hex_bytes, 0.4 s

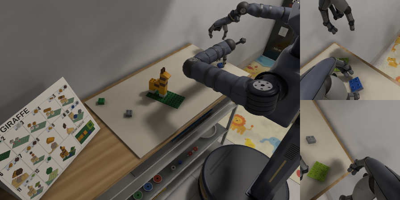R 434 756 1361, 0 100 1, -94 0 33, 60, tips 15 9 124, 23 84 125, 6 84 125, -10 40 66, -22 39 59. L 440 840 1205, 24 97 9, 34 0 -94, 44, tips 15 -17 125, 24 -76 126, 6 -76 125, -10 -41 66, -21 -40 59. Camera 889, 0 70 72, 100 0 0

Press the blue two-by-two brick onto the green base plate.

8008008008008008005F08008008008008008008008008008008008008008008007FB7FF8DE8008008009E98007CB800800836800801823811800800800800800800
